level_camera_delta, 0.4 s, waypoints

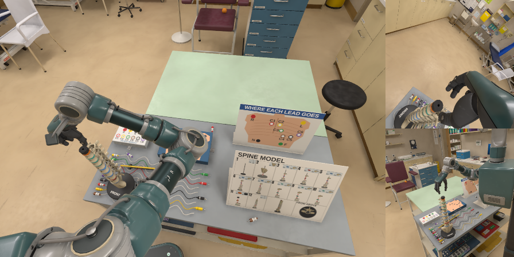R -411 527 332, -2 100 0, -99 -2 16, 42, tips 15 16 125, 23 79 127, 6 68 123, -10 41 66, -21 39 60. Base. Camera 969, -4 82 58, 100 5 0

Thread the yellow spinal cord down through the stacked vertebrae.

R500500500500500500529t500472498i493527496m500476453r500500499l500500500
